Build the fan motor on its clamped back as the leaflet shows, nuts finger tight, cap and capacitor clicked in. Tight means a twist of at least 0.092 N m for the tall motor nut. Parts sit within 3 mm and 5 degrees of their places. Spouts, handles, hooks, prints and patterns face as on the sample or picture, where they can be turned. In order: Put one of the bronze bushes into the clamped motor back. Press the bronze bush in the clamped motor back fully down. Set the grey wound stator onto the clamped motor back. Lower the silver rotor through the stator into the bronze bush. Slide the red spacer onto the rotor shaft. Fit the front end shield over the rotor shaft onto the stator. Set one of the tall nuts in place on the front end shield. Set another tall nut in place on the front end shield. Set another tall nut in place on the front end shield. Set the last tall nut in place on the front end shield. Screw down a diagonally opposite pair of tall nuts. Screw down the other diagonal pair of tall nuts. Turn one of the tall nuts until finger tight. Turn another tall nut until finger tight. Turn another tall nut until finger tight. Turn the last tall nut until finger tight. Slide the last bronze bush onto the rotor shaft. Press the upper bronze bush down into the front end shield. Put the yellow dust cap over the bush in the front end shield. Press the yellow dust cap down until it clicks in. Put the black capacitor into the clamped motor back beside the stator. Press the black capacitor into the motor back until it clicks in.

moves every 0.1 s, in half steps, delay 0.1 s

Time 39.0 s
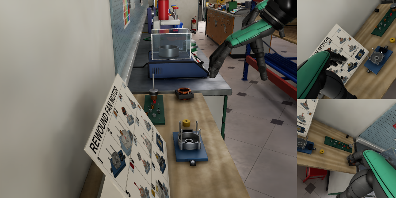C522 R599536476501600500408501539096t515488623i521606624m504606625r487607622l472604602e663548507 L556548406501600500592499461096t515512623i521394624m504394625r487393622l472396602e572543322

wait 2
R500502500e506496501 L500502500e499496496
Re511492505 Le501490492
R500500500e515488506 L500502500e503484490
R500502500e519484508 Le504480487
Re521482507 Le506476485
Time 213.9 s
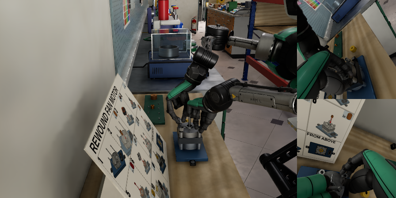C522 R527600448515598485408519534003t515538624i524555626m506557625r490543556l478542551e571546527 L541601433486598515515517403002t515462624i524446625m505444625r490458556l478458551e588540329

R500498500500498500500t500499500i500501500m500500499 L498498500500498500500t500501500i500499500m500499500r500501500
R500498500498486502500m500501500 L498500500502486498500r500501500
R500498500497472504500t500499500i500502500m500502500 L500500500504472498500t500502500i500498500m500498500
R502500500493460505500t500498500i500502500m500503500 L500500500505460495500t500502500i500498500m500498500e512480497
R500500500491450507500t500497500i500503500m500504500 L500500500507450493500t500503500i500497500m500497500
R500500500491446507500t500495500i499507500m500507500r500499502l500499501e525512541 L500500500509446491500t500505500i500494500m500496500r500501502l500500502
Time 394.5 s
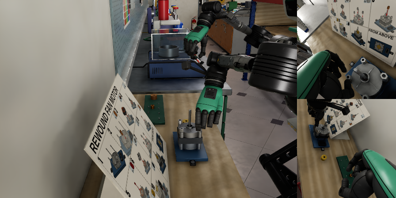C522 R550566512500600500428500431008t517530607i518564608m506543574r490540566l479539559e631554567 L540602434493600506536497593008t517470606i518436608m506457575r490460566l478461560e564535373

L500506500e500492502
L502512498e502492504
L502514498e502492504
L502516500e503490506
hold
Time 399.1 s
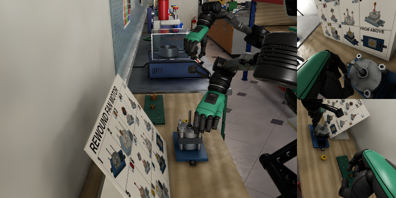C522 R550566512501600500428500431008t517530607i518564608m506543574r490540566l479539559e631553567 L541605433492599506552499586002t518466607i518441608m506457574r490459566l478461560e566531372

L500500500500506500500t500499498i500504497
L500500500500514500500t501488492i502512491m500500497r500500498l501499498
L500500500496542502500t502479487i504519485r500500497e511484474
L500498500495572507500t503478486i505521484m500500497l501499497
L498498498493586507500t502477486i505523484m500500497r500500497
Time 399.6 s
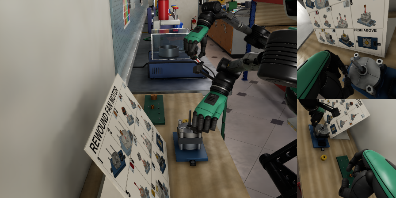C522 R550566512501600500428500431008t517530607i518564608m506543574r490540566l479539559e631553567 L540605433492599507569500572001t518466606i518443608m506457572r490459564l479460558e567530369

L498498498493584507500t502477485i505523483m500500497r500500497l501500498e526492434
L500498500495554505500m500500497l500500498
L500500502498520502500i506523481m500500497r500500497l500500498
hold
Lm500500497r500499497l500499498
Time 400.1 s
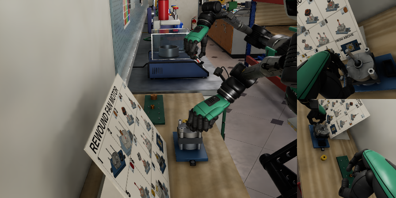C522 R550566511500600500428500431008t517530607i518564608m506543574r490540566l479539559e631553567 L540605433492599507595506531001t521465606i518442609m507457567r490459560l479460555e572528357

Lt499482488i504519486r500500498
Lt499493497i501507496m500500501r500500501l501500500
Lt500501500i500499500l500501501
Lt500502500
Lt500503500i500498500l500500501
L500500500t500503500i500498499
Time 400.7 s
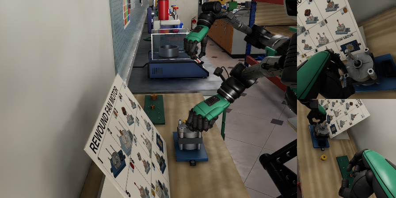C522 R550566512501600500428500431008t517530607i518564608m506543574r490540566l479539559e631553567 L540605433492599507595506531002t521466606i518441610m507457567r490459560l478460554e572528357

Lt499505500i499494499m500500501r500500501l501500501
Lt498502500i499495499m500500504r500500502l500500502
Li500497499m500500505r500501503
Lt498499500i500500499m500500505r500501503
Lr500501503l500500502
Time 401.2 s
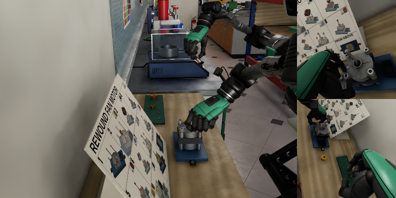C522 R550566512500600500428500431008t517530607i518564608m506543574r490540566l479539559e631553567 L540605433492599507595506531009t519470606i518435608m507457571r490460562l478460556e572528357

Li500501500
L500496500m500500501r500500502
L498486500r500499501l501500501
L496478501500502498500r500499501
L488478500499510496500
L480484499501520496500l500501501
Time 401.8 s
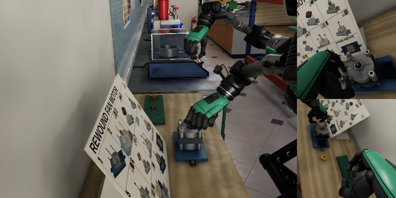C522 R550566512501600500428500431008t517530607i518564608m506543574r490540566l479539559e631553567 L540603433492599507595506531008t518470606i518436608m507457574r490460565l478460558e572527356

L472488500501528494500e514502470
L466490500501532492500e514504468
L466490500501534492500e513508472
L468492500501532494500
L472496500499530494500
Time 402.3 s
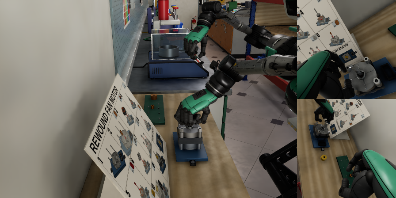C522 R550566512500600500428500431008t517530607i518564608m506543574r490540566l479539559e631553567 L532600433501600508600499506008t518470606i518436608m507457574r490460566l479461559e576528349

L476502501499528494500
L482512500499518496500
L486518500
L492524499500502500500
L496528501
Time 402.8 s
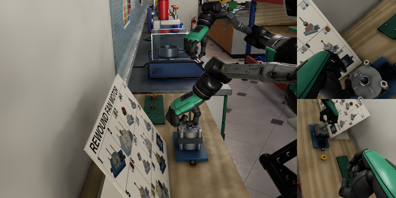C522 R550566512500600500428500431008t517530607i518564608m506543574r490540566l479539559e631554567 L526601433507600507599494486008t518470606i518436608m507457574r490460566l479461559e575532347

L498518500
hold
hold
Lt499497500i500503500
Lt500495500i501505500
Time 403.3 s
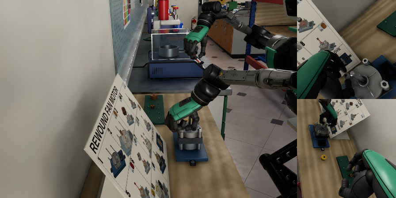C522 R550566512500600500428500431008t517530607i518564608m506543574r490540566l479539559e631554567 L526605433507600507599494486008t518470606i518436608m507457574r490460566l479461559e574534347

L500500500500502500500i501505500
Lt500497500i501505500
L500500500500504500500i500501500
L500500500500512502500t500495496i501508495m500500499r500500499l500500499
L500500500502540504500t502486490i503516489m500500497r500500497l501500497e515508472
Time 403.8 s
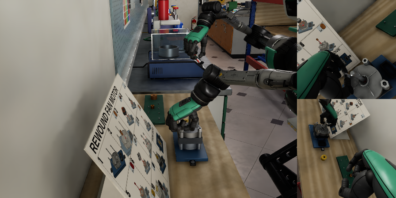C522 R550566512501600500428500431008t517530607i518564608m506543574r490540566l479539559e631553567 L526605433507600507598495483001t518465607i518441609m507457574r490460566l479461559e575534347

L500500500505568505500t503479485i505522484
L502498500507580505500t503480487m500500497r500500497
L502498500507580505500t503478486i505523484m500500497r500500497l501499498
L500498502507578505500m500500497l501499498
L500498502507578507500m500500497r500500497l500500498
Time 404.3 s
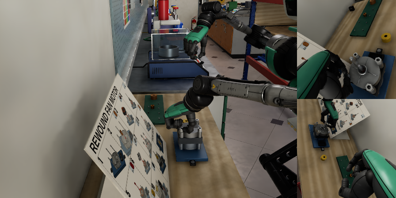C522 R550566512501600500428500431008t517530607i518564608m506543574r490540566l479539559e631553567 L525605433507599507570500428000t518464606i518441608m507457569r490460562l479461556e578539339

L502500500507580507500i506523482m500500497r500500497l500500498
L502500502505582507500
L502500502505584507500m500500497r500499497l500499498
L502500502507584507500
L502500502507560505500
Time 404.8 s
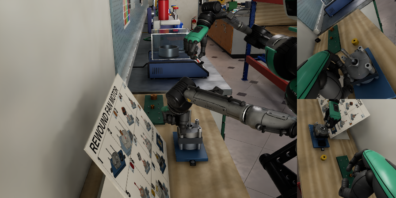C522 R550566512501600500428500431008t517530607i518564608m506543574r490540566l479539559e631553567 L525605434507599507510507401000t518464606i518442609m507457566r491460558l479460553e574553341

L502500502504526501500m500499498r499499499l500499499
hold
hold
Lt503481488i505522483m500499500r500499499
L502500500498498502500t501491495i502511493
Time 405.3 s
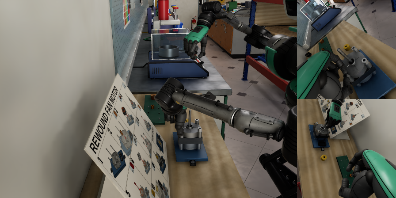C522 R550566512501600500428500431008t517530607i518564608m506543574r490540566l479539559e631553567 L525606434508599509483510402000t517464606i518441609m507456563r490458557l478459551e571557345

L502500500498492500500t500501500i500500501m500500501r500501500
L502500500498482500500i500499500m500501500r500501501
L502500498496454499500t501502500i500498500
L499500496495426495500t501502500i500497499e529464460
L500498498495416495500t500504500i499496500
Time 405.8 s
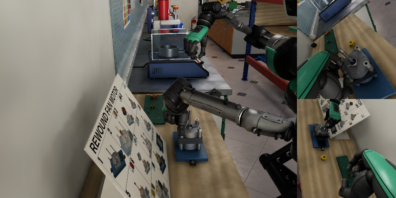C522 R550566512501600500428500431008t517530607i518564608m506543574r490540566l479539559e631553567 L526606434507599508508507401002t517466606i518440609m507456563r490459557l478459551e573556342

L502496498495418495500t500504500i499495500
L502496500495420495500t500502500
L502500500495422495500i500498499m500500504r500500502l500501503e507446507
L500500500495434495500i500501499m500500506r500499504
L500498500498464498500t500500501m500499507r500501505
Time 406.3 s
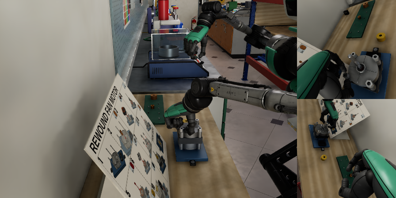C522 R550566512501600500428500431008t517530607i518564608m506543574r490540566l479539559e631553567 L526606433507599508568501427009t517469606i517435609m507456564r490459557l478459552e578542338

Lm500500506l501502503
L498500498500498500500m500500505r500500502l501502503
Lr500500502l501502503
L500498500t501496500i501505500m499500502r500500504l500500504
hold
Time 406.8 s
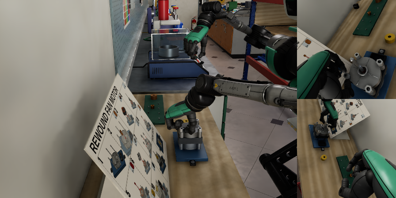C522 R550566511501600500428500431008t517530607i518564608m506543574r490540566l479539559e631553567 L526606433506600508579500439008t517469607i518436608m507456573r490459563l479462557e578540339

L500500500500502500500i501506500l500499502
L500500500t500498500i500506500m500500501
L502500500500502500500i500500499
L502500500500506500500t500501500i500502499
L502500500502518500500t501495496i502509495m500500499r500500499l500500499
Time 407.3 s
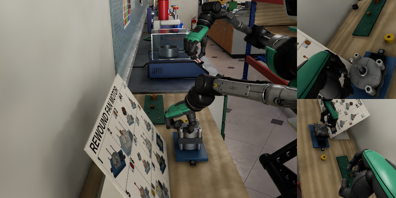C522 R550566512501600500428500431008t517530607i518564608m506543574r490540566l479539559e631553567 L526605433506600507578500437002t517465607i518440609m506456574r490460566l479461560e578540339

L500500500504546503500t502486491i504517490m500500497r500500497l500500497
L500500500505568505500t503478485i506524482l501500497
L502498500505580507500t502479487i505523483m500500497r500500497e488570500
L502498500507586507500t502478486i505524482m500500497r500500497l501499497
L502500500507590505500i506524482m500500497
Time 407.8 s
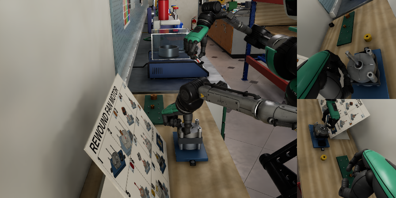C522 R550566512501600500428500431008t517530607i518564608m506543574r490540566l479539559e631553567 L525605434507600507543504410000t518464605i518442609m506456571r490460563l479461557e577549337

L502500502507590507500m500500497r500500497
L502500502507564505500i505525481m500500497r500500497l500500498
hold
Li506524480m500500497r500499497l500500498
L502500500
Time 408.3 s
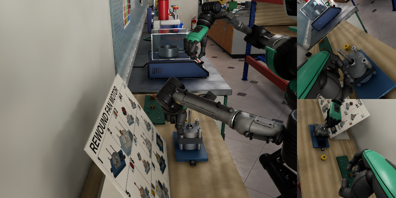C522 R550566512501600500428500431008t517530607i518564608m506543574r490540566l479539559e631553567 L526605434508599509483510402000t517464606i519442610m506456566r490460559l479460553e571559345

hold
Lt503482489i504521485m500499499l500499499
Lt501493496i501509495m500499500
Lt500501500i500499500m500500501r500500501l500500501
L500500500500494500500l500501501
L500500500498484498500t500502500i500498500
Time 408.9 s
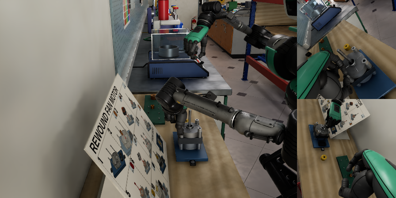C522 R550566512501600500428500431008t517530607i518564608m506543574r490540566l479539559e631553567 L526605434508599508483510402001t517464606i518442610m506456564r490459557l479459552e571559345

L500500498496456497500t500503501i500497500
L499500496495424495500t500505501i499494500m500500501l501500501
L502498498495412495500i500495499m500501505r500500503l500500502e531456460
L502496498495414495500t501502500i500498499m500500506r500500504
L502496500495418495500i500500499m500500506r500501503l500500504
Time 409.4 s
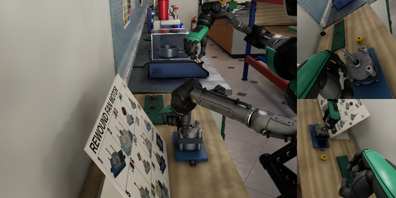C522 R550566512501600500428500431008t517530607i518564608m506543574r490540566l479539559e631553567 L525606434508599508524506403007t516469607i518437610m506456566r491459558l479460553e576554338

L502498500495418495500i500501499m500500504r499500502
L500500500495416493500m500500503r499500502e493484511
L500500500493412493500r500500502l500500502
L500500500493406493500r500501503
L500498502493402495500r500500502
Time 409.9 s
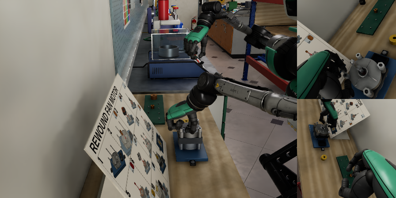C522 R550566512501600500428500431008t517530607i518564608m506543574r490540566l479539559e631554567 L526606433507599508585498447008t517470606i518436608m506457573r490459563l478460557e576546339

L500498502493414495500r500500502l501500501
L500498500496450497500
hold
hold
Ll500501500
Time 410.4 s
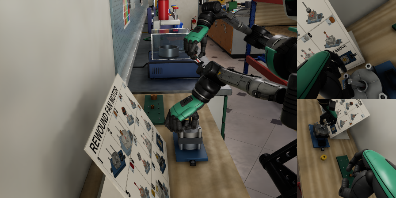C522 R550566512501600500428500431008t517530607i518564608m506543574r490540566l479539559e631553567 L526605434506600508599493510008t517470606i518436608m506457574r490460566l479460559e570543349

Lt500496500i500504500
Lt500495500i500505500
Li500505500
Li501505500
L502500500500502500500t500503500i501505500
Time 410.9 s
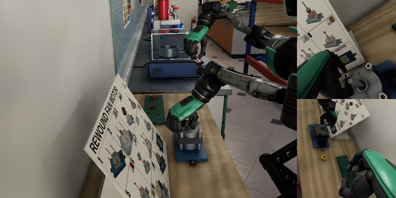C522 R550566512501600500428500431008t517530607i518564608m506543574r490540566l479539559e631553567 L526605433506600507599493510002t517466607i518440608m506457574r490460566l479461559e570543349

L500500500500506500500t501497497i501506497r500500499
L500500500500518500500t502487492i503514491m500500497r500500497l500499498e508494487
L502500500502550504500t503478486i505520484l501500497
L502498500507578505500t503479487i505521484m500500497r500500497
L502498500507588507500t503477486i505523483m500500497r500500497l501499497
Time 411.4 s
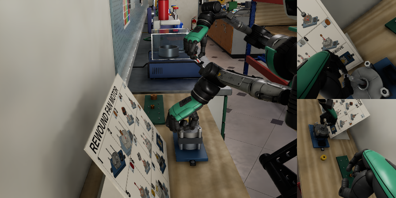C522 R550566512501600500428500431008t517530607i518564608m506543574r490540566l479539559e631553567 L526606433507600507600493499001t518465605i518442608m506457572r490460564l479461558e572543346

L502498500507590507500m500500497r500500497l501500498e527516460
L502500500507588507500m500500497r500500497l500500498
L502500502507584507500i505524481m500500497r500500497l500500498
L502500502507582505500
L502500502507580505500i506524480m500500497r500499497l500499498
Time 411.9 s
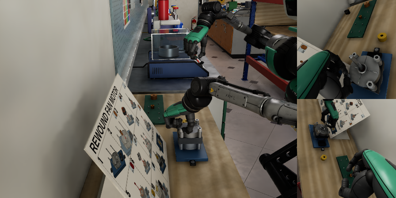C522 R550566512501600500428500431008t517530607i518564608m506543574r490540566l479539559e631553567 L525605433507600507563501423000t518464606i518442609m506456567r490460560l479461554e578549336

L502500502507556505500
L504500501504526501500
Lm500499498r499499499l500499499
hold
R500500500t500498500i500502500 Lt500481488i505522483
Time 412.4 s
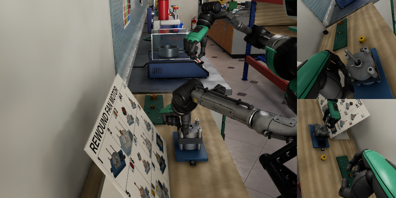C522 R550566512501600500428500431008t517530607i518564608m506543574r490540566l479539559e631553567 L525605434507599509528506404000t520464606i518441610m506456565r490459557l479460552e576555338

R482518502500504498500t500497500 L506500501498500500500t500492496i502510494m500500501r501500500
R458544505500510498500 Lt500501500i500500501m500501501l500501501
R440562506498514498500 Li500499500
R434568506498516498500 L506498501t500502500i500498500
R430570507498518500500 L504488498t500503500i500498499
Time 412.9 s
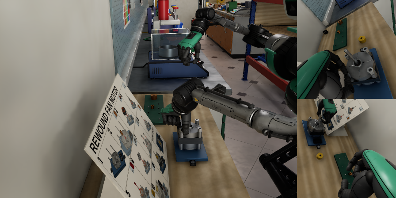C522 R542574512502600499424501435012t517528607i518565608m506543574r490540566l479539559e628552567 L525605434507599508528506404002t520465606i518440610m506456564r491459557l478460552e576555338

R430570505498518500500 L503474494t500505501i499495499m500500501r500501501
R430572505498518500500 L511466472500494500500t499503500i499496498m500500505r499501502l501501503
R428572507496518501500e456482487 L519462447498488502500t498502500m500500506r499501506l501501504e541478457
R430570507496518501500 L527456424498484502500i500500499m500500506r499500504l500501503e559478442
R430568507498518500500 L529452414496482502500m500500505r500500503l500500502e569480441
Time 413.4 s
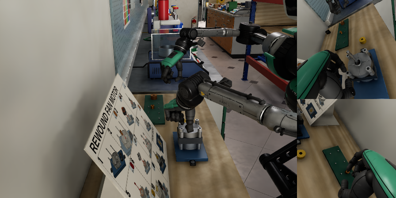C522 R525591514504600497415501447012t517528607i518566608m506543574r490540566l479539559e617548565 L527600430506599508531506405008t520469606i517435609m506457567r490460558l478460554e581552333

R430572507498518500500 L531452411496480501500i500501500m500500504r500500502l500500502
R430570507498518502500 L531450413496480502500i500501500r500500502
R442566505498514502500 L531452411496480501500r500500502
R458552503498510502500 L531450411496482501500r500500502l501500502
R478532503 L531450411496482501500r500500502
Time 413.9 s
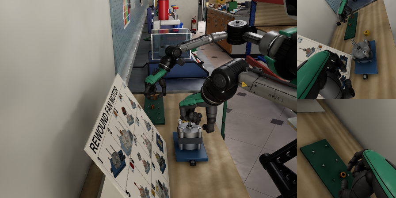C522 R507610515504600493408501461012t517528607i518566608m506543574r490540566l479539559e602547559 L535587407502600506547504412008t518470606i518436608m506457574r490460563l478461558e601550318

L533450409496480501500r500500502
R500500500 L533450411496480501500
R500498500 L531450411494482501500
L528454416494482501500
L525458424496484499500
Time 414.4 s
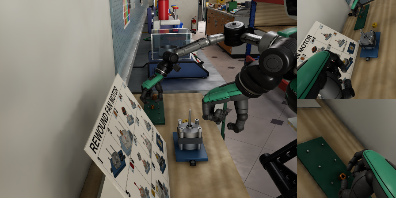C522 R503616516503600492407500464012t517528607i518566608m506543574r490540566l479539559e600548557 L543573380499600503563503422008t518470606i518436608m506457574r490460566l479461559e621552311

L518472449498490498500
L507488479
hold
hold
hold
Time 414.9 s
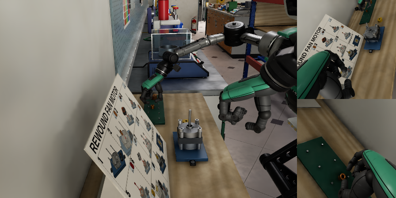C522 R503616516503600493407500464012t517528607i518566608m506543574r490540566l479539559e600548557 L547567369499600501569501428008t518470606i518436608m506457574r490460566l479461559e628554310

hold
hold
R502498500
hold
R500498500
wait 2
R502510498
R502520498
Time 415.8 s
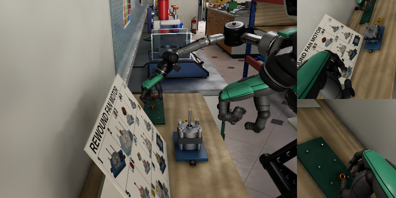C522 R503616516503600493407500464012t517528607i518566608m506543574r490540566l479539559e600548557 L547567369499600501569501428008t518470606i518436608m506457574r490460566l479461559e627554310

R500526498
R500522498e491496495
R500514500e496494497
R500502500
hold
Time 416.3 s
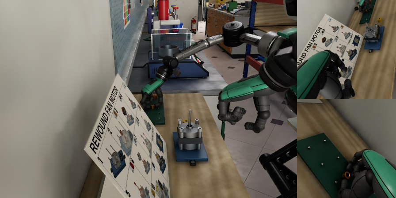C522 R503621515503600492407500464012t517528607i518566608m506543574r490540566l479539559e598548557 L547567369499600501569501428008t518470606i518436608m506457574r490460566l479461559e627554310

hold
Rt500503500i500497500
Rt500505500i500495500
R500500502i500495500
Ri500495500
Rt500502500i501495500
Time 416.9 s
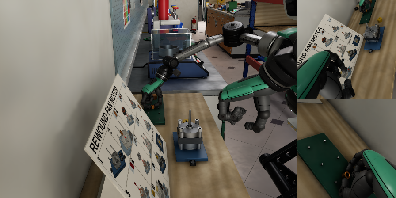C522 R503621515503600492407500464006t517531607i518562608m506543574r490540566l479539559e599548557 L547567369499600501569501428008t518470606i518436608m506457574r490460566l479461559e627554310

Rt500498499i500499499
Rt501500498i501498498m500500499r500500499l500500499
Rt501503497i501496497m500500497r500500497l501500497
Rt501505498
Ri500495498m500500497r500500497
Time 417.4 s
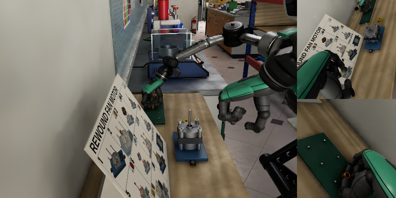C522 R503621515503600492407500464005t518531606i519559607m507543573r490540565l479539559e599548557 L547567369499600501569501428008t518470606i518436608m506457574r490460566l479461559e627554310

R500498500t500504499m500500497r500500497l501501497
Ri501494498m500500497
Rm500500497r500500497
Rm500500497r500500497l500500498
hold
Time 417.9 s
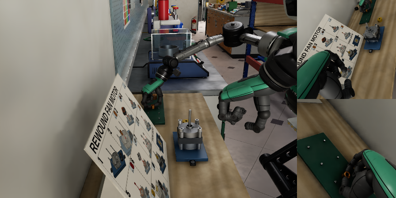C522 R503621515503600492407500464003t518533606i518559608m507543569r491540561l480540554e599548557 L547567369499600501569501428008t518470606i518436608m506457574r490460566l479461559e627554310

Rm500500497r499501497l500500498
R500496500
R500488500
R502478500m500501498r500501499l500501499
R502476500
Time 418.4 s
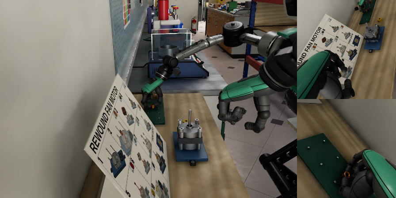C522 R503620515503600492407500464003t518533606i518559608m507543565r490541557l479540552e599548557 L547567369499600501569501428008t518470606i518436608m506457574r490460566l479461559e627554310

R500476500
R500484500i501494497m500501499r500501499l500501499
hold
hold
R514486466
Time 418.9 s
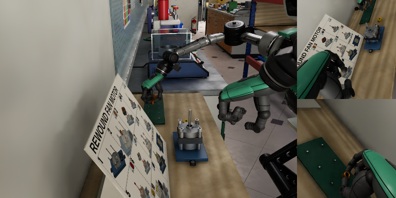C522 R503616516503600493407500464004t518533606i518559608m507545563r490542556l478541551e600547557 L547567369499600501569501428008t518470606i518436608m506457574r490460566l479461559e627554310

R528472432e506498501
R535462413e504492501
R537462409498502502500e499486496
R539460406e493478491
R539462406e486472486
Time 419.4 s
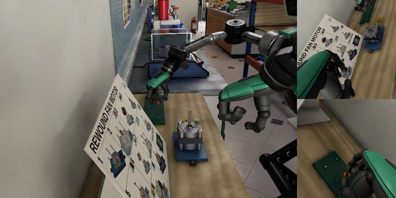C522 R509610501503600492407500464004t518533606i518559608m507545563r490542556l478542551e600545557 L547567369499600501569501428008t518470606i518436608m506457574r490460566l479461559e627554310

R539460406500500502500
R538460404
R538460404
R539460406498498500500
R539460406e469464462
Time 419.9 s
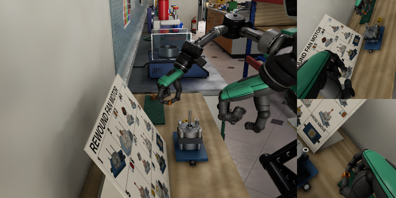C522 R520598473501600492407498464004t518533606i518559608m507545563r490542556l478542551e595538552 L547567369499600501569501428008t518470606i518436608m506457574r490460566l479461559e627554310

R539460406498500502500e468456454
R538460404e467456448
R537462409498500502500
R531478426
R521490447
